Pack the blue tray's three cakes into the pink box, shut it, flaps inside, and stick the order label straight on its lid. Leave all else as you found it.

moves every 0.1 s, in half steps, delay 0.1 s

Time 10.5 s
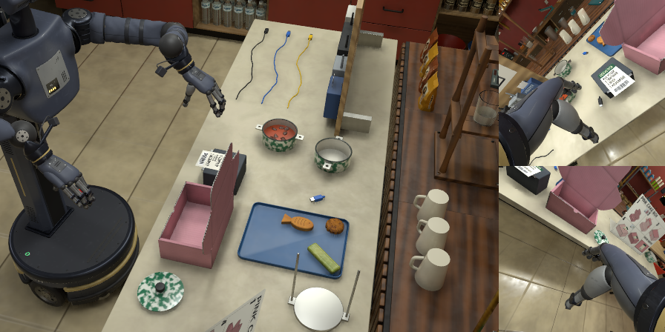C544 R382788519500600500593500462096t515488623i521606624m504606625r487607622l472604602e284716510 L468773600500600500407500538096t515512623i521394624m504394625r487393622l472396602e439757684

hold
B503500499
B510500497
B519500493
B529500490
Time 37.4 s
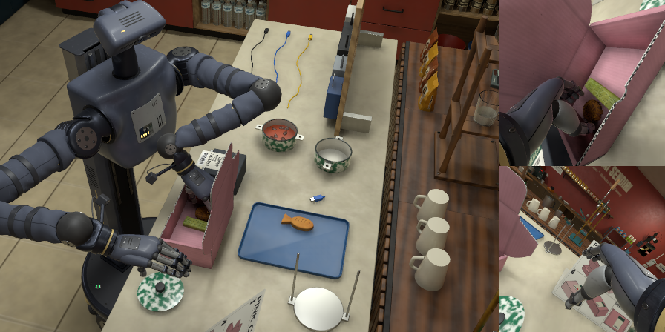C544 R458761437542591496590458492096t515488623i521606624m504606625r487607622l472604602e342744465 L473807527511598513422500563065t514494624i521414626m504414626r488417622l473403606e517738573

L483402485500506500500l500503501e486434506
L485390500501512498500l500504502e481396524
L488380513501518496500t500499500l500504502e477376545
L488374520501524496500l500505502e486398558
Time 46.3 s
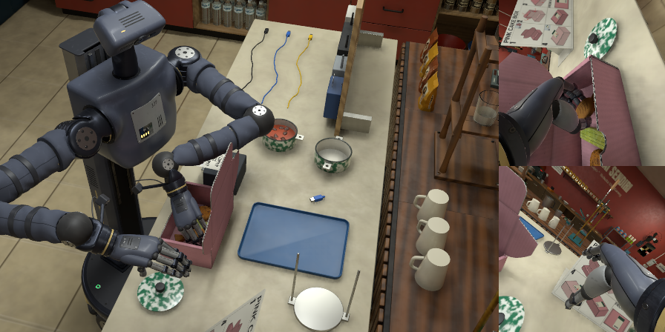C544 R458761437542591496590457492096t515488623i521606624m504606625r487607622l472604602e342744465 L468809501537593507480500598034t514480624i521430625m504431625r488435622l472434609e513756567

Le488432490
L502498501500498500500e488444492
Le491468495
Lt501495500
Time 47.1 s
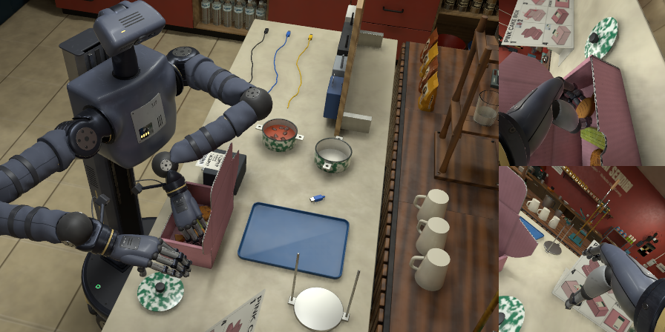C544 R458761437542591496590458492096t515488623i521606624m504606625r487607622l472604602e342744465 L468809501537593507479500598034t515480624i521430625m504431625r488436622l472434609e510741565

L500516500e506528502
L500524500e508548502
L500526500e504546501
L500522500e502530499
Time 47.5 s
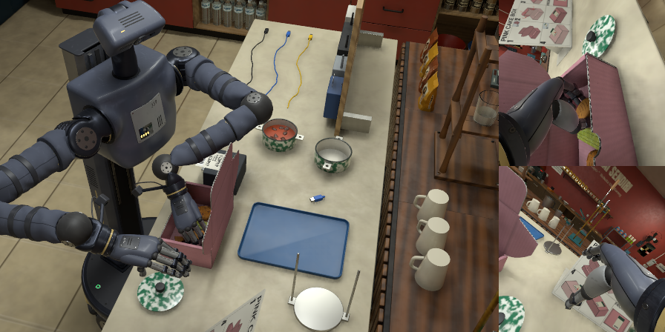C544 R457761437542590496590457492096t515488623i521606624m504606625r487607622l472604602e342744465 L468812501536593507479500598034t515480624i521431625m505431625r488436622l472434609e511746566

L499512502e498518499
hold
hold
L500500500
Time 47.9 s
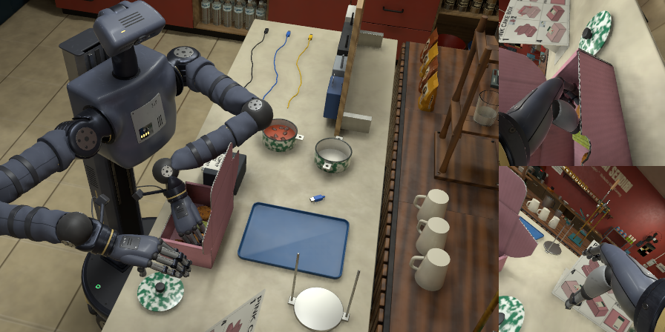C544 R457761437542590496590457492096t515488623i521606624m504606625r487607622l472604602e343744465 L468815501537593507479500598033t515480624i521431625m505432625r488436622l472434609e511751566

R500494506 Lt501495500i500502500m500502500
R498476520 Lt500499500i500501500m500501500e503510503
R495452540 L500498500t500501500i500499500m500499500r500499500l500499500e501520502
R493424562 L499496502t500502500i500498500m500497500r500497500l500497500e501520502
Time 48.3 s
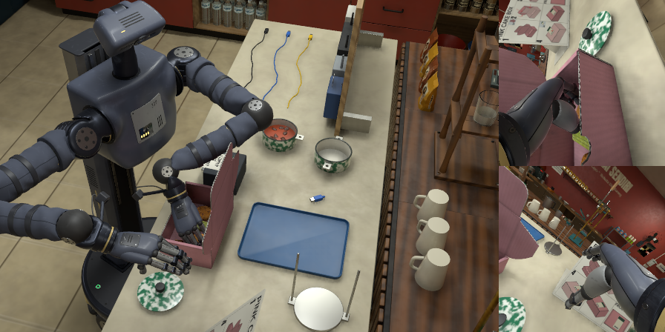C544 R458760438542591496590458492096t515488623i521606624m504606625r487607622l472604602e342743465 L468815501537593507479500598034t515480624i521431625m505431625r488436622l472434609e511752566

R493406577e496474507 L501490502t500503500i500496500m500496500r500496500l500496500e503516505
R491402583e494446515 L499474502t500505500i500494500m500493500r500493500l500493500e505514504
R491400585 L499454504t500508500i500490500m500490500r500485500l500484500e508512508
R492398587 L498436516t500505500r500486500e508504508
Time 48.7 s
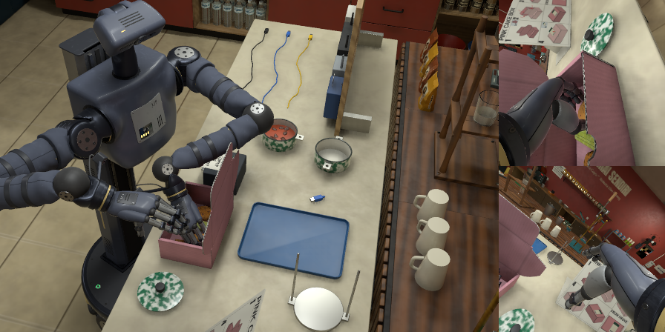C544 R456740454542591496590458492096t515488623i521606624m504606625r487607622l472604602e340735468 L468812501537593507479500598042t515484624i521426625m505426625r488432622l472430609e512756567

R492398589 L495422524l500491499
R493400585 L495408517499502502500e509450505
R493410577 L495398511497506503500m500499500e507408510
R494430559 L493390510492510508500e513390527
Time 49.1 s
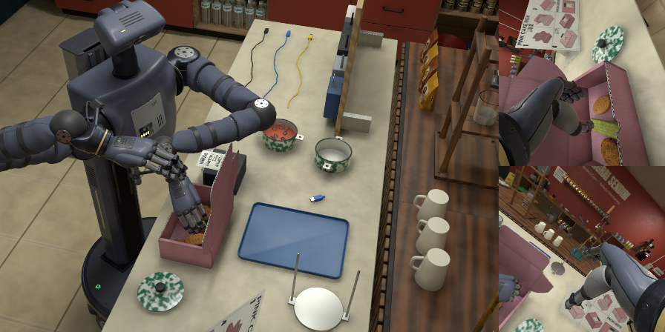C544 R454717473542591495590458492096t515488623i521606624m504606625r487607622l472604602e338715477 L467796505536593507480501598055t515489624i521418625m505419625r488418622l472416609e514751568

R495452540 L494382513489512511500e520416539
R498476520 L496378515488514513500e522448541
L503380513486516513500e523464544
L512380510486516515500e524472546
